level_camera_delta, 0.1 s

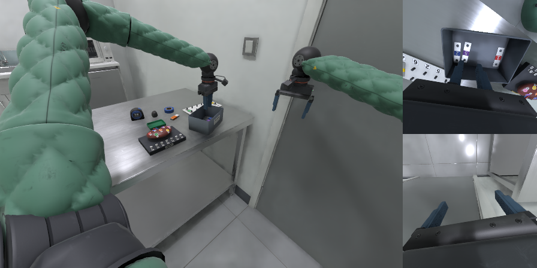R 384 295 620, 0 100 0, -77 0 63, 110. L 33 330 765, 0 100 0, -59 0 -81, 28. Camera 430, 0 55 83, 100 0 0

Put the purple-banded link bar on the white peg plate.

R500500500 L500524500500500500500
